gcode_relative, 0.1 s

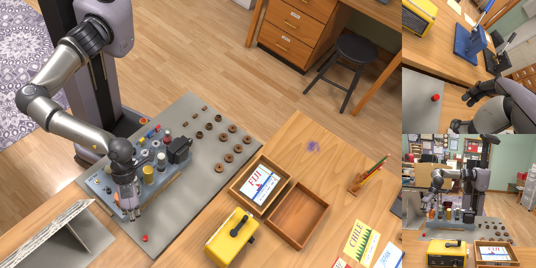R 475 -517 161, -2 1 -100, 65 -76 -2, 31, tips 13 18 104, 20 61 105, 6 61 105, -8 33 55. Base. Camera 723 -790 1089, -17 54 -82, 89 44 11

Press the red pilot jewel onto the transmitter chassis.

G91 G1 X9.9 Y-5.2 Z-16.9 A0.1 B0.1 C2.5 S31.9
